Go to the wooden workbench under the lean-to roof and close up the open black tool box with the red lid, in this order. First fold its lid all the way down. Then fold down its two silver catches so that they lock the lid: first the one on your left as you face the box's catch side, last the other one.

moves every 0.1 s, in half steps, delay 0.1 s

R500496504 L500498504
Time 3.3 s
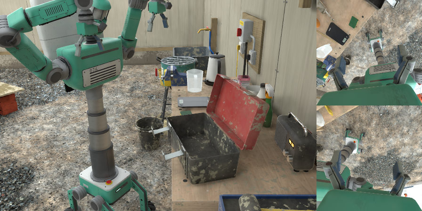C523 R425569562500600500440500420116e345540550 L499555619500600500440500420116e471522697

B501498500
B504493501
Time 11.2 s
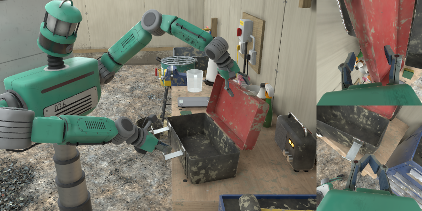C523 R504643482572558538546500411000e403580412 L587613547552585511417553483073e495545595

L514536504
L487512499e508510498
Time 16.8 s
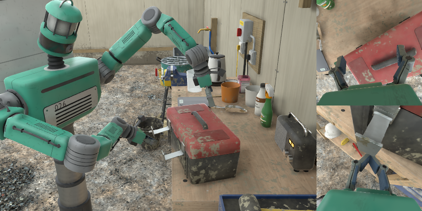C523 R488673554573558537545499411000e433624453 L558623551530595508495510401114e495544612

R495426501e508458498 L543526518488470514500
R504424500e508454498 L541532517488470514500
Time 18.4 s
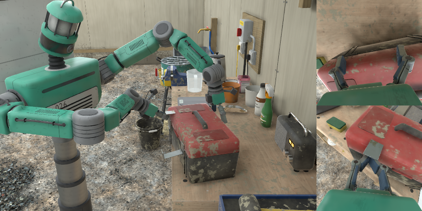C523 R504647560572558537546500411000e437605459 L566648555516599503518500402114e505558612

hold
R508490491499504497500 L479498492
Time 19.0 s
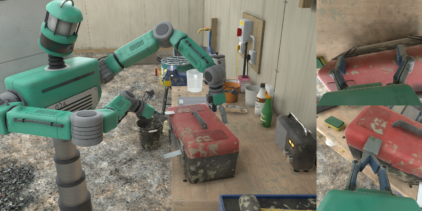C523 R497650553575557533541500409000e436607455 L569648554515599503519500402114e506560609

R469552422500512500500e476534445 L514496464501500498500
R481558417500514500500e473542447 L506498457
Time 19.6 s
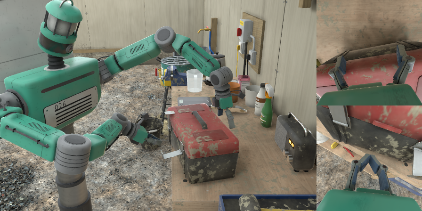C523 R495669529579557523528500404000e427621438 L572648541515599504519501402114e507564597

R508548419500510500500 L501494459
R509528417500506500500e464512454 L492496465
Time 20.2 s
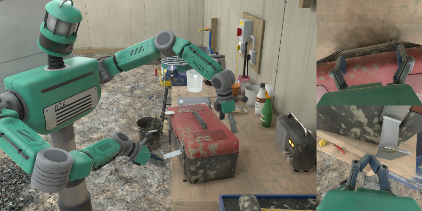C523 R499673503580557519524500403000e415619422 L571648533516599504519501402114e507566590

R497436489
R500428500e505448496
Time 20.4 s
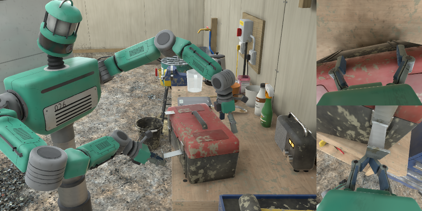C523 R498666502580557519524500403000e415614420 L571648533516599504519500402114e507566590

R508428502e506456501
R519432504
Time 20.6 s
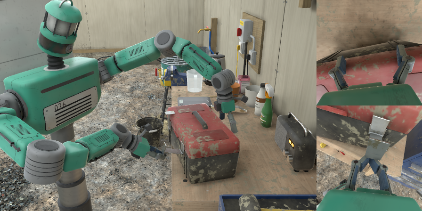C523 R499660502580557519523500403000e415609420 L571648533516599503519500402114e507566590

R527438506
R533446507
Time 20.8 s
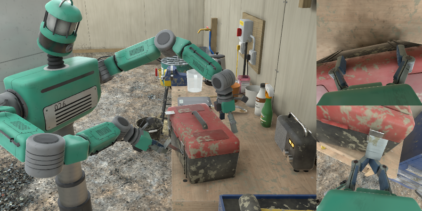C523 R503652503580557519524500403000e417603422 L571648533516599503519500402114e507566590

R537454508
R537464508
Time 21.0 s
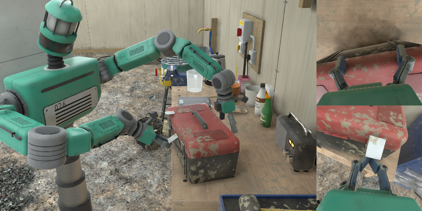C523 R507649504580558519523500403000e419599424 L571648533516599503519500402114e507566590

R534474506e518492522
R529484505 L489496498e503510499
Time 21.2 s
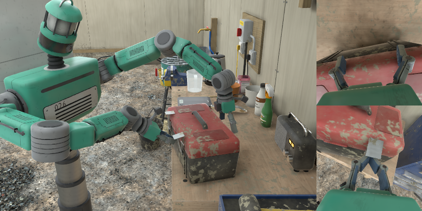C523 R512646505579558519524500403000e421597426 L571648533516599503519500402114e507566590

R525492505 L481496496
R523492504 L479496497
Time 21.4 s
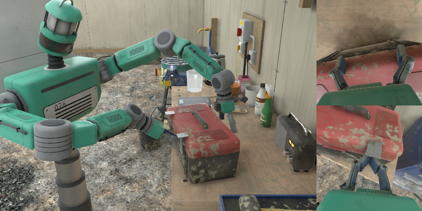C523 R514646505579558519523500403000e422598427 L570648533516599504519500402114e507566591

R523490504499500497500 L477494496
R523490504 L472494493
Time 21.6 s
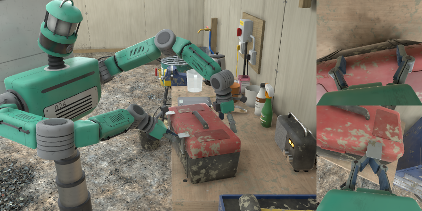C523 R515646505579558519523500403000e422597428 L571648534516599504521501402114e507565591

R522490506 L468496488
R520490505 L467496485
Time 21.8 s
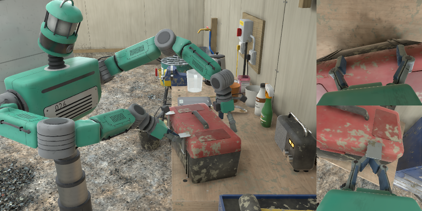C523 R516646505579558519523500403000e423597429 L571648534516599504522501403114e507565592

hold
hold
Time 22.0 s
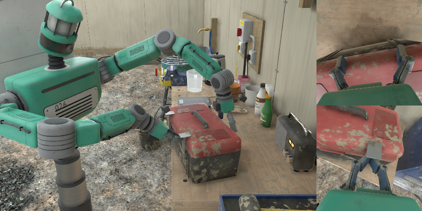C523 R516646505579558519523500403000e423597428 L570648534516599504523501403114e507565592

R500490500499498497500 L484496488499508502500
R478492494499496497500 L500494493499506502500
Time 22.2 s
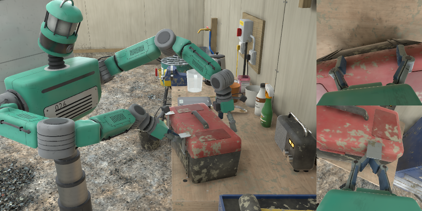C523 R515646505579558519523500403000e422597428 L570648534514599504523501403114e507565591

R458486485499494497500 L517484503499502497500
R440482477500496500540e464490458 L527468509
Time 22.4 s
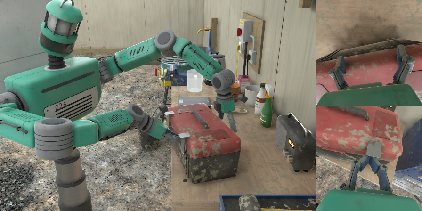C523 R510645503580557521526499403000e420596425 L573646534515599504522500403114e507566591

R438458467500498500540e458474457 L517440507501500498500
R442438460500498500540e452458459 L501414503
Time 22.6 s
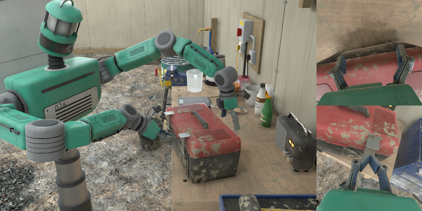C523 R505642500579557521526499404001e415594420 L575642535515599504522500403114e507565591

R449432461500500500540e452454463 L483400497
R456442468500500500540e459462472 L471402495
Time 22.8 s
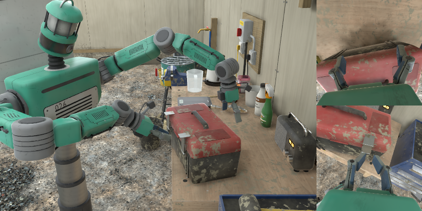C523 R499633495580557521526499404045e409589415 L573629534515599504522500403114e505561592

R471458479499500502540e472472481 L469414494
R482472487499500502540e483482490 L470430492
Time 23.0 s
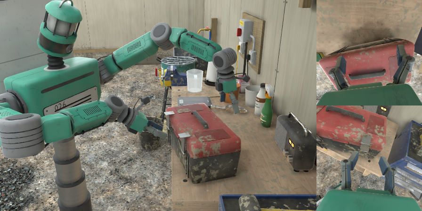C523 R497630493579557521527499404079e406585413 L570622534516599504522500403114e502556593

R491488495502500501538e491492495 L477452496
Re498500499 L485470498
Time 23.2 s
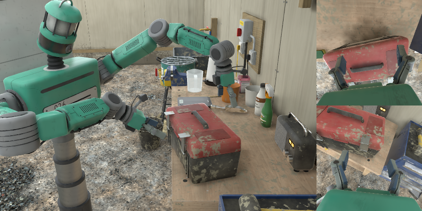C523 R496628493579557522527500404116e405584413 L567616533515599504522500403114e501553593

R498498499500500500500 L491484499
L496494500
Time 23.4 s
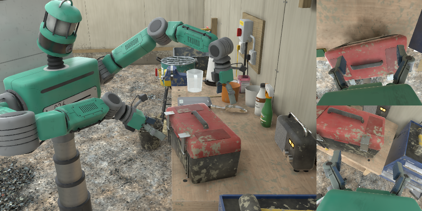C523 R496628493579557522527500404116e405584413 L567615533515599504522500403114e500552593

hold
hold
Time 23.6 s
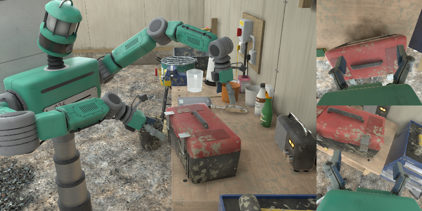C523 R496628492579557522527500404116e405584413 L567615533515599504522500403114e500552593

hold
hold
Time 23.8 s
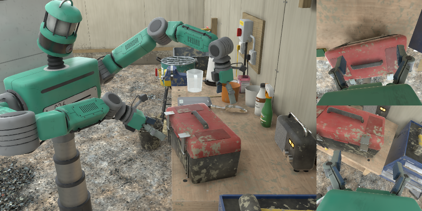C523 R496628492579557522527500404116e405584413 L567615533515599504522501403114e500552593

hold
hold
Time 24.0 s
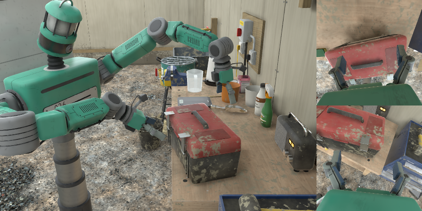C523 R496628492579557522527500404116e405584413 L567615533515599504522501403114e500552593

hold
hold
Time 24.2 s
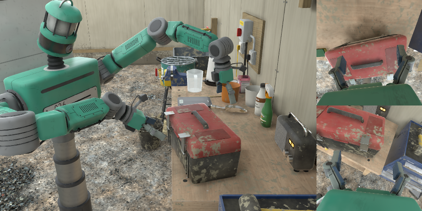C523 R496628492579557522527500404116e405584413 L567615533515599504522501403114e500552593

done
